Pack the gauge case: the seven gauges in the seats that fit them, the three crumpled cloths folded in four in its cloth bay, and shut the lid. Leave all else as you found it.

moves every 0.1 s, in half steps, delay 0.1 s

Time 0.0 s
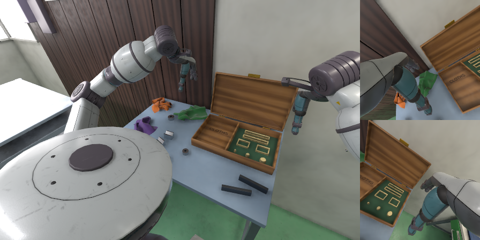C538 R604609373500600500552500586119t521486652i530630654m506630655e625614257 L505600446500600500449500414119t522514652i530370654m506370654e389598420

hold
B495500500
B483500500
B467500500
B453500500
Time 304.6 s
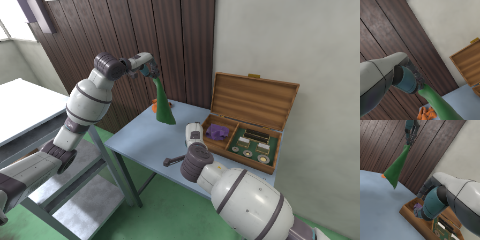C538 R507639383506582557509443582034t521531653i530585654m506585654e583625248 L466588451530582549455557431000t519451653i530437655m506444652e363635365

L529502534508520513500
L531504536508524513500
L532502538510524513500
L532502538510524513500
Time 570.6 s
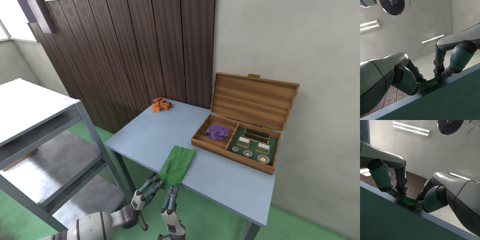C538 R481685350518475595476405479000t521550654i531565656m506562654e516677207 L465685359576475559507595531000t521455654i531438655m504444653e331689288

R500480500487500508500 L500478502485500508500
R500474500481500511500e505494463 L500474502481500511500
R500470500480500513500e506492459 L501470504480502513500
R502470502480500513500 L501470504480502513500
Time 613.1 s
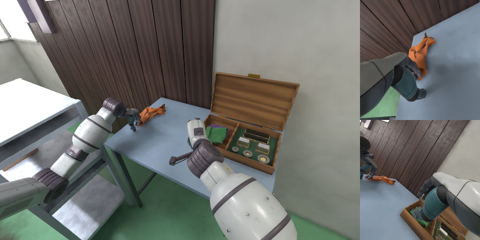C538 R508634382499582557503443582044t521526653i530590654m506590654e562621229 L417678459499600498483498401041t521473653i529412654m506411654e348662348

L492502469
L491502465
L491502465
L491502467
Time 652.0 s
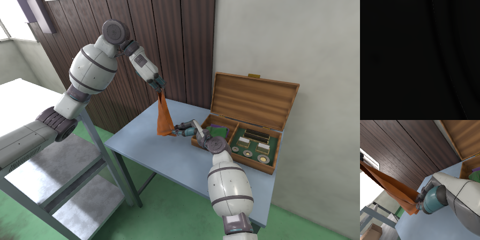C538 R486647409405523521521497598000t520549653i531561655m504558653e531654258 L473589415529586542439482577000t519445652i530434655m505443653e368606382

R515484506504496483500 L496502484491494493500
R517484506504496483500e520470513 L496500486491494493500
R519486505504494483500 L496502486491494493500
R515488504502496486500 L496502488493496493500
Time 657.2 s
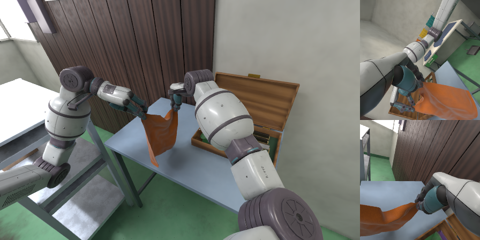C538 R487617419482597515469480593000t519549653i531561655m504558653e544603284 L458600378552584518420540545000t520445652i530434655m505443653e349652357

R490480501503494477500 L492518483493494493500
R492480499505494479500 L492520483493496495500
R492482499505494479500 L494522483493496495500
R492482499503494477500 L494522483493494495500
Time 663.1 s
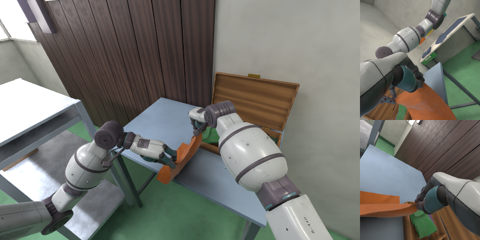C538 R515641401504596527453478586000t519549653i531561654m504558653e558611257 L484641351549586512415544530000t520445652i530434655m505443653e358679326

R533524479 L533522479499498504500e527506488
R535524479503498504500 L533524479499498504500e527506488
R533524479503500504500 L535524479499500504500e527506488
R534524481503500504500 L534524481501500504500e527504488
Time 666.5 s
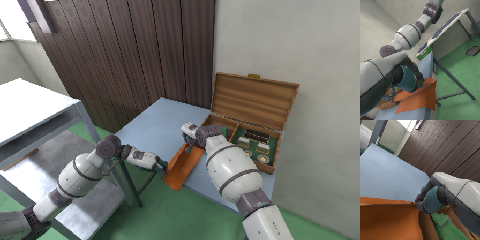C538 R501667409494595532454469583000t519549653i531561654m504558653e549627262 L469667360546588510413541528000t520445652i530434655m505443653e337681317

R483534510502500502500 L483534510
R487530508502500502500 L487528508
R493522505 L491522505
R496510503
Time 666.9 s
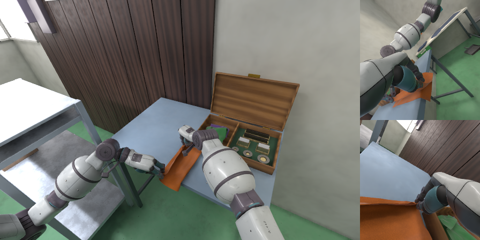C538 R497674412492594533454468583000t519549653i531561654m504558653e545631264 L465674362546588510413541528000t520445652i530434655m505443653e333681313

L498504500
R500500500 L500500500
hold
hold
R500500500
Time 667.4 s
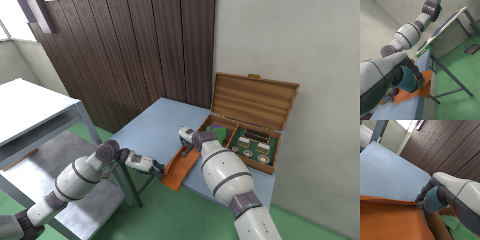C538 R497675412492594533454468582000t519549653i531561654m504558653e545631264 L465675363545589510413541528000t520445652i530434655m505443653e333681313

hold
R498502500 L498500502
R494502503 L494502503
R491504505 L493504505
R491504505 L491506505
R492506503 L491506505
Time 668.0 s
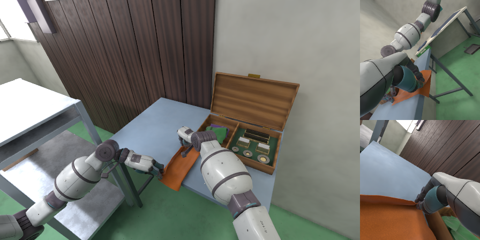C538 R495676413492594533454468582000t519549653i531561654m504558653e544632265 L464675363546588510413541528000t520445652i530434655m505443653e332681313

R494504503 L494504503
hold
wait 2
Ri497477489 Lt506469485i498525489
Rt505524489i498487494m502498497 Lt505480491i499515493m501501498
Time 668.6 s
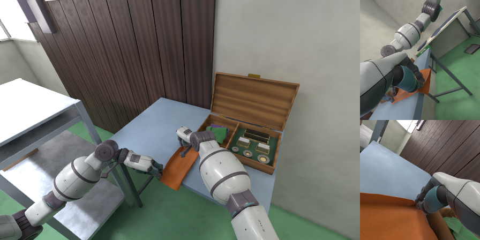C538 R494676413492594533454468582000t519549653i531561654m504558653e544632265 L463676364545589510413541528000t520445652i530434655m505443653e331681313

Rt503503497i499507500m502512500 Lt502502498i499497499m501487501
Rt502488500i499516500m501519502 Lt501518501i499487499m500484501
Rt502485501i499518501m501519502 Lt501521502i499486499m499481503
Rt502484502i499516499m501513501 Lt501520502i499488499m500486502
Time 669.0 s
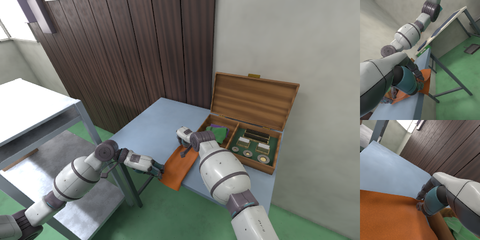C538 R494676413492594533454468582012t521543652i530575655m505576654e544632265 L463676364545589510413541528012t521458653i530424654m505428654e331681313

Ri500506500m500505500 Lt500507500i500495500
Rt501493501 Lt500501500i500500501
Rt501494501i500498500m500499500 Lt500498500
Rt501494501
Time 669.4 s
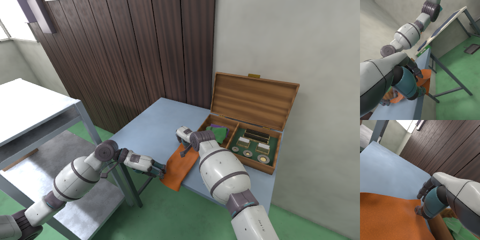C538 R494675413493594533454468582023t521537652i530581655m506581654e544632266 L463676364545589510413541528025t521465653i530420655m506420655e331681313

Ri500499500
Rt500495501
Rt500502500i500498500m500499500
Rt501506499i500495499m500498499
hold
Rm500498499
Rt500500501i501500500m500499500
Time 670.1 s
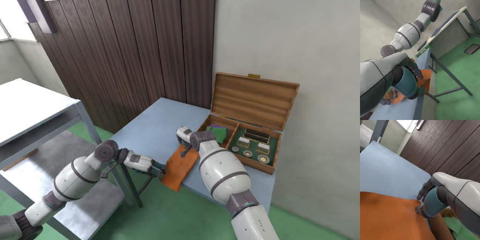C538 R494676413493594533454468582015t522542652i530576654m506579654e544632265 L463676364545589510413541528024t521464653i530420655m506420655e331681313

Rt499498501i500501500
Rt499497501m500500501
hold
R498502502t500497501 L498500502
R495498505i500501501 L492498503
R489494508 L487494506
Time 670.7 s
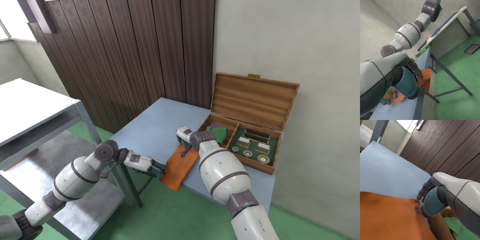C538 R494676413492594533454468582016t521541652i530577654m506578654e543632266 L463676364545589510413541528024t521464653i530420655m506420655e331681313

R485490508m500499500 L483488506
R483482508i500499500 L482482504
R486476504t500499500i500501500m500501500 L484476502
R488472500t500497500i500503500m500503500 L488474498
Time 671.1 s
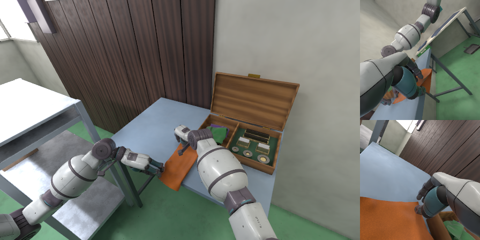C538 R492674414493594533454468582018t522539653i530577655m506577654e543632267 L460673365546588510413541528024t521464653i530420655m506420655e328680314

R490472497 L492472497e499498506
R490472497 L492472497
R491472495 L492472497
R491472495e508486501 L490472497
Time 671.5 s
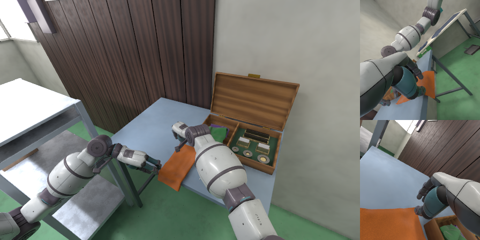C538 R489668414493594533454468582023t521536653i530580655m506580654e543630268 L458668364546588510413541528024t521464653i530420655m506420655e328679315

R490470497e506484503 L491472495
R492474497e505488503 L492474497
R494480497e502492502 L494480499
R496488499 L496486499
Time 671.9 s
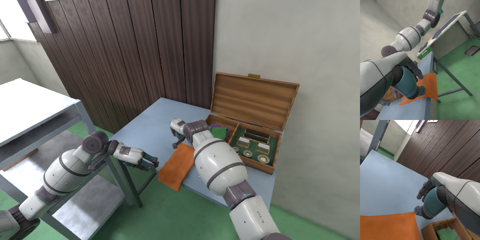C538 R487662413493594533454467582024t521536653i530580655m506580654e545627269 L456661364545588510413541528024t521464653i530420655m506420655e326677317

hold
hold
hold
hold
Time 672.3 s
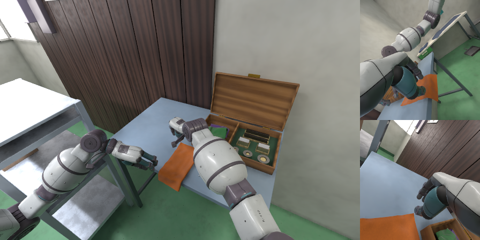C538 R487661413493594533454468582024t521536653i530580655m506580654e545627269 L455660364545589510413541528024t521464653i530420655m506420655e326677318

hold
hold
hold
Le513510490
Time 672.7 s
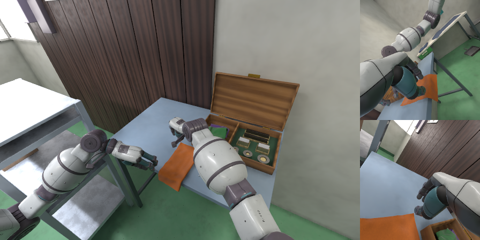C538 R487660413493594533454468582024t521536653i530580655m506580654e545627269 L455660364545589510413541528024t521464653i530420655m506420655e326677318

Le533524477
Le550532465
Le556532464
L500500500500500500500e558528464
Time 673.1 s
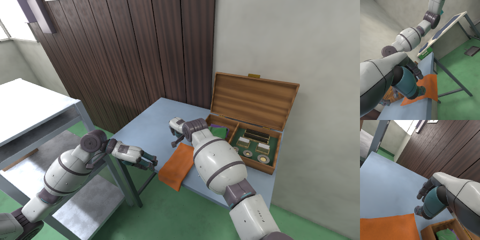C538 R487661413493594533454468582024t521536653i530580655m506580654e545627269 L455660364546588510414542528024t521464653i530420655m506420655e335682312

Le560528463
Le556522468
L500500500
Le515504494
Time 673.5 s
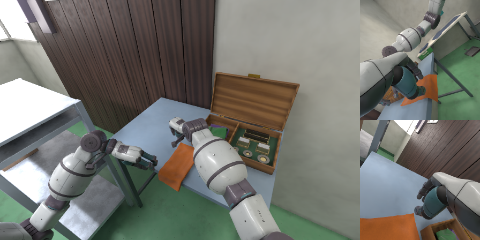C538 R487661413493594533454468582024t521536653i530580655m506580654e545627269 L455660364546588510414542528024t521464653i530420655m506420655e344687306

hold
hold
hold
hold
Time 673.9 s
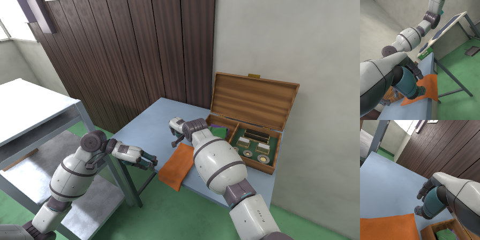C538 R487661413493594533454468582024t521536653i530580655m506580654e545627269 L455660364546588510414542528024t521464653i530420655m506420655e346687305

Re490522497
Re475546495
Re463560497
Re459558498
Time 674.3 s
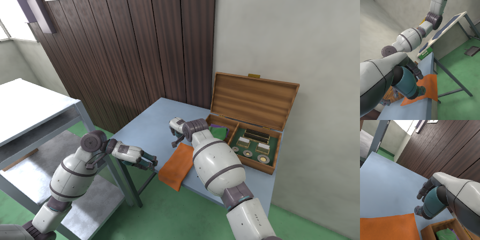C538 R487661413492594533454467582024t521536653i530580655m506580654e542631269 L455660364546588510414542528024t521464653i530420655m506420655e346687305

R500500500500500500500e458558500
Re454558500
Re450556503
Re446552504
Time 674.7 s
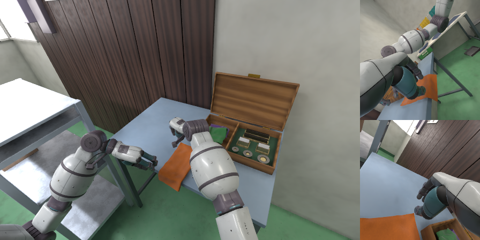C538 R487660413492594533454467582024t521536653i530580655m506580654e534643268 L455660364546588510414542528024t521464653i530420655m506420655e346687305

Re444552506
R499500494502502500500t500497500i500503500m500503500e455546498 L498500498500498498500t500503500i500497500m500497500
R501500480504504499500t500493500i500506500m500506500e479534479 L495502497499494496500t500506500i500494500m500494500
R502496459506508499500t500490500i500509500m500509500e498528456 L493502493499490494500t500509500i500491500m500491500
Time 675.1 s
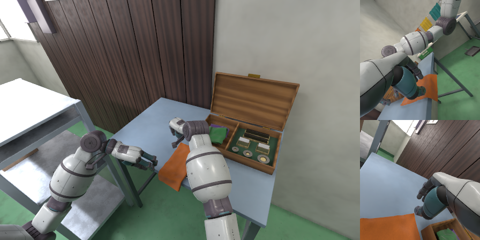C538 R487660412492594534455466582029t521533653i530583655m506583654e523655268 L455660364547588510414543526029t521467653i530417655m506417655e345688303

R504494439510512499500t500489500i500510500m500511500e507534434 L490504489497484490500t500511500i500489500m500489500
R502494427512512500500t500489500i500511500m500511500 L486506488496480488500t500511500i500489500m500489500
R504494425512512500500t500489500i500511500m500511500 L484506488498478486500t500511500i500489500m500489500
R504494427512514502500t500489500i500510500m500510500 L486506488498478486500t500511500i500490500m500490500e488512425
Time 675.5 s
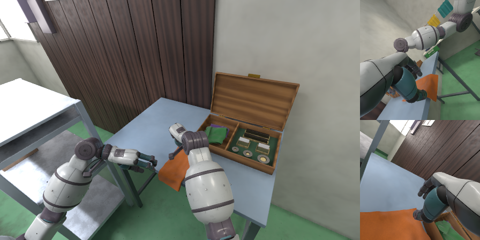C538 R488659398495591542462459583056t521520653i530596655m506597654e524663252 L453661361552584515415550514056t521480653i530404655m506404655e344691291

R504496427510514503500t500493500 L486508488496478488500e467506436
R502498425510512501500 L488508488496480488500e461502439
R502494427512512500500 L488508488498480486500e469500436
R500500427512514502500 L490510487500480484500e466498432
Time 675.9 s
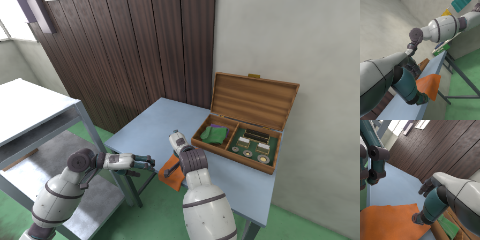C538 R489657384498587550470452582069t521513653i530603655m506603654e522670235 L450662359557580520419558500070t521487653i530397655m506397655e338692278

R496504430515514504500 L494512487500480484500e457494439
R491508435517514504500 L498512488502482484500e452490444
R484516440521514503500 L502514488503482481500e465490438
R480520442523516505500 L502516488503482481500e476492433
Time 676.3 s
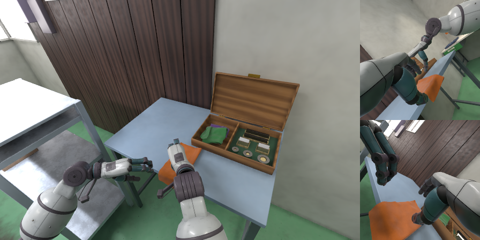C538 R488658370501580560480441578069t521513653i530603655m506603654e513678216 L450664357563572529427567490070t521487653i530397655m506397655e329690266

R480522440523516505500 L504518485503484481500e473490439
R480520440521516505500 L504518485503484481500e474488445
R480520442521516505500 L504518487503482481500e477488449
R480524444523516505500 L504518487501482482500e470486458
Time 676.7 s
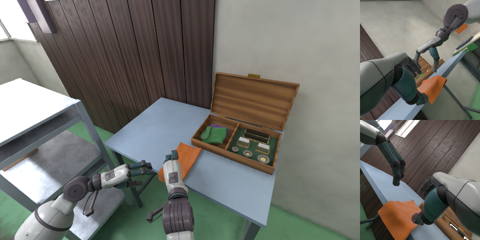C538 R484662358505570571491429570069t521513653i530603655m506603654e494687197 L451668354568563538437576484070t521487653i530397655m506397655e325688254

R478522444523514505500 L504518487503484481500e465484468
R478524446523514505500 L505518489503484481500e470484474
R481528452523514505500 L507520489501482480500e471486482
R487532463523512503500 L509516491503486481500e452484519
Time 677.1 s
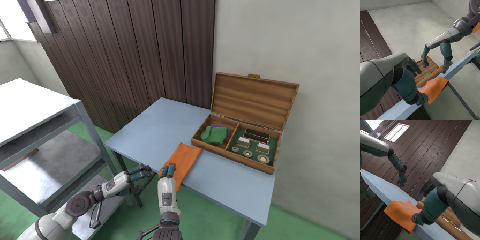C538 R480666347510558581500418558069t521513653i530603655m506603654e471689179 L452670352571553547451584478070t521487653i530397655m506397655e319685249

R492532475520508501500 L509520495506490483500e418472578
R496530484520506499500 L510520501506494485500e400460635
R497536490520504499500 L510528503506494485500e409452658
R497544490524504499500 L512528500510496482500e440460646
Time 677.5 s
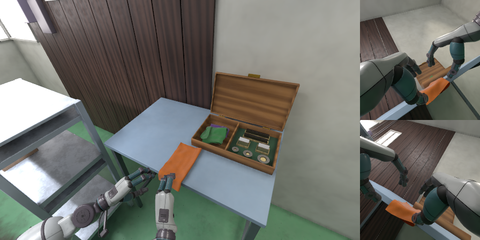C538 R479671343514545588503411545069t521513653i530603655m506603654e460688172 L454674352573543553462590479070t521487653i530397655m506397655e302678270

R498546488526504496500 L514532500511494480500e477476610
R500550484526504496500 L516532500513494478500e507494576
R500544486524504499500 L516528500511496480500
R499538490520502499500e496500503 L512524502508498485500
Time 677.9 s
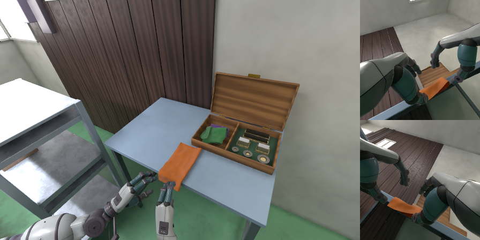C538 R479680340518528594502404528069t521513653i530603655m506603654e455687170 L457680352576528559476596485070t521487653i530397655m506397655e300675288

R497522496514502498500e507502505 L508516503505498491500
R500510500e508500503
Re502500502
L500498500500500500500
